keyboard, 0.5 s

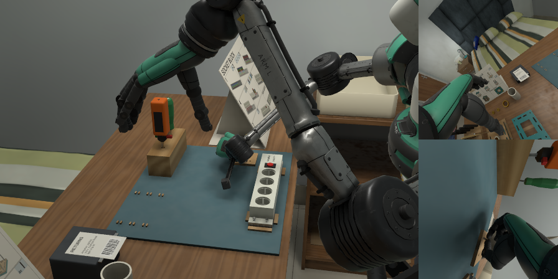R 69 750 1350, 50 58 65, -79 0 61, 0, tips 18 35 106, 19 54 109, 7 43 69, -10 41 61, -22 40 55. L -73 313 678, 0 100 1, 98 1 -20, 96, tips 15 12 123, 21 -106 124, 4 -106 125, -13 -107 122, -28 -104 102. Base. Camera 775, -1 45 89, 100 3 0

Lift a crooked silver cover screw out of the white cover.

-
